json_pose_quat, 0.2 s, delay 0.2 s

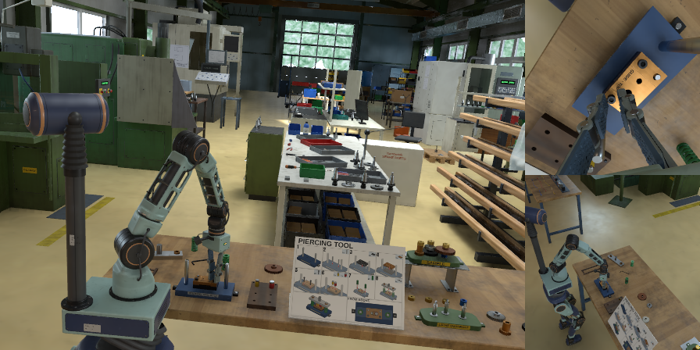R 361 -217 80, 2 -1 -100, 60 80 1, 19. Base. Camera -1326 -420 906, 97 3 -23, 5 -100 8
{"arm": {"position": [0.361, -0.217, 0.080], "rotation": [0.010, 0.314, 0.949, 0.000], "gripper": 0.019}, "base": [0.000, 0.000, 0.000]}

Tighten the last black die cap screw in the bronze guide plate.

{"arm": {"position": [0.361, -0.218, 0.080], "rotation": [0.011, 0.157, 0.987, -0.001]}}
